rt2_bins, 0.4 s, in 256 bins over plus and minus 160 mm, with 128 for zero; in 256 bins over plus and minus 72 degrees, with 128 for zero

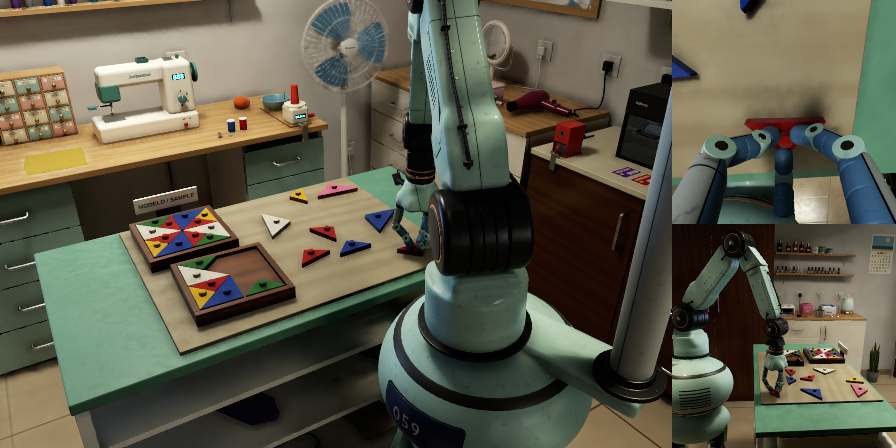R -277 -308 35, -1 0 -100, -67 74 0, 13, tips 0 -13 147, 13 8 147, -13 7 147. Base. Camera 592 374 672, -60 -65 -48, -73 68 -1

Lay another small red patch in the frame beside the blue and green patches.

0 131 127 145 128 128 130 255 128 131 126 124 126 126 132 126 126 128 128 128
